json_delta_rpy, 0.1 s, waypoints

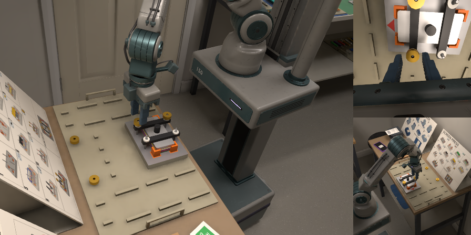R 495 77 100, 0 0 -100, -3 100 0, 35. Base. Camera 878 689 746, -49 -57 -66, -83 54 14

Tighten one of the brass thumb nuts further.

{"arm": {"position": {"x": 1.5, "y": 0.7, "z": -19.0}, "rotation": {"roll": 0.0, "pitch": 0.0, "yaw": -0.2}}, "base": {"forward": 0.2, "left": 0.0, "turn_left": 0.0}}
